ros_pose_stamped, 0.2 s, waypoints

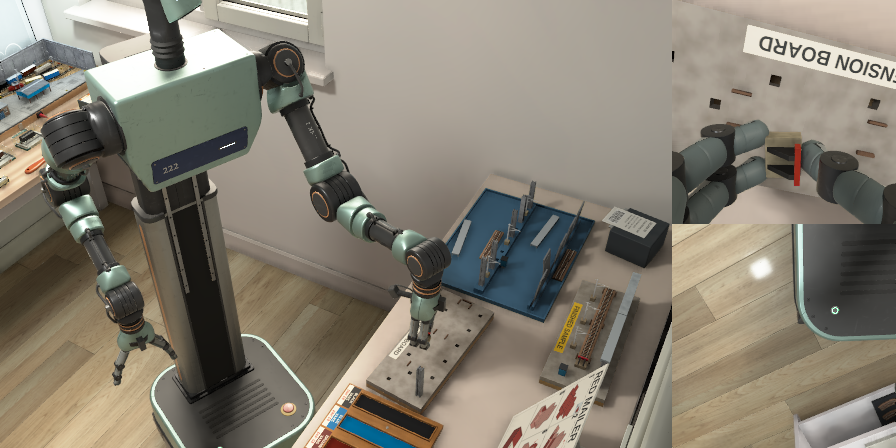R 99 -241 670, 0 0 -100, -1 100 0, 126, tips 0 -75 146, 12 74 147, -12 74 147. L 579 258 872, -1 1 -100, -49 87 1, 15, tips 0 16 145, 12 -17 147, -12 -16 146. Base. Camera 1419 -509 2139, -64 42 -64, 57 82 -4
right_pose: {position: {x: 0.0994, y: -0.2408, z: 0.6700}, orientation: {x: 0.004, y: -1.000, z: 0.001, w: 0.002}}
right_gripper: {position: 0.1261}
right_thumb: {thumb_x: 0.0000, thumb_y: -0.0749, thumb_z: 0.1456}
right_index: {index_x: 0.0115, index_y: 0.0736, index_z: 0.1467}
right_middle: {middle_x: -0.0115, middle_y: 0.0736, middle_z: 0.1467}
left_pose: {position: {x: 0.5791, y: 0.2583, z: 0.8715}, orientation: {x: 0.254, y: -0.967, z: -0.005, w: 0.003}}
left_gripper: {position: 0.0155}
left_thumb: {thumb_x: 0.0000, thumb_y: 0.0162, thumb_z: 0.1454}
left_index: {index_x: 0.0115, index_y: -0.0169, index_z: 0.1470}
left_middle: {middle_x: -0.0115, middle_y: -0.0159, middle_z: 0.1462}
base: {forward: 0.0000, left: 0.0000, turn_left: 0.000}

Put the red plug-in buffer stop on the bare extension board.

right_pose: {position: {x: 0.0995, y: -0.2409, z: 0.6699}, orientation: {x: 0.004, y: -1.000, z: 0.002, w: 0.002}}
left_pose: {position: {x: 0.5933, y: 0.2179, z: 0.8555}, orientation: {x: 0.186, y: -0.982, z: -0.005, w: 0.003}}
left_gripper: {position: 0.0006}
left_thumb: {thumb_x: 0.0000, thumb_y: 0.0088, thumb_z: 0.1427}
left_index: {index_x: 0.0115, index_y: -0.0099, index_z: 0.1449}
left_middle: {middle_x: -0.0115, middle_y: -0.0092, middle_z: 0.1437}
base: {forward: 0.0001, left: 0.0001, turn_left: 0.000}
